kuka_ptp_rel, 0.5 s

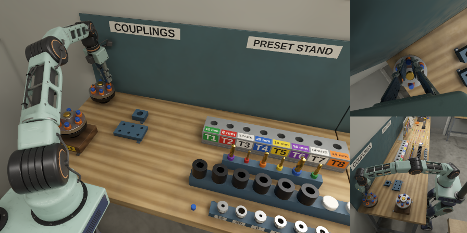R joints -30 64 -24 44 15 66 34, 718 233 122, 20 -6 -98, -32 -95 0, 17. Torso joints 405. Base. Camera -225 -414 797, 72 21 -66, 28 -96 -1

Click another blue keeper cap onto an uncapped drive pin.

PTP_REL {A1 0.00, A2 0.42, A3 0.12, A4 0.42, A5 0.03, A6 -0.83, A7 -0.01}
GRIP(0.0)
